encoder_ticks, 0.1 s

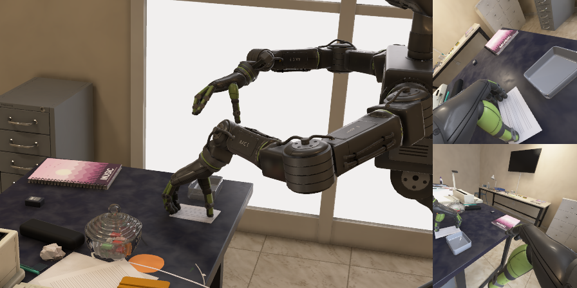R joints 74 57 -74 103 -87 35 -159, 531 -120 138, 0 55 -83, 88 40 27, 96, tips 15 -12 123, 21 106 124, 4 106 125, -13 107 122, -28 104 102. L joints 77 57 -89 109 52 -61 54, 513 237 16, -4 3 -100, -99 12 4, 70, tips 12 5 124, 21 -80 125, 4 -81 125, -13 -81 121, -27 -83 109. Torso joints 290. Camera 130 1742 756, 20 -92 -35, -97 -23 4
2886,2692,1204,3222,1056,2447,241,96,15,-12,123,21,106,124,4,106,125,-13,107,122,-28,104,102,2921,2702,1039,3288,2634,1355,2658,70,12,5,124,21,-80,125,4,-81,125,-13,-81,121,-27,-83,109,290

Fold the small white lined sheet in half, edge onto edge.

2886,2691,1204,3221,1056,2447,241,96,15,-12,123,21,106,124,4,106,125,-13,107,122,-28,104,102,2905,2717,1042,3302,2608,1384,2677,69,12,4,124,21,-81,125,4,-80,125,-13,-81,121,-27,-83,109,290
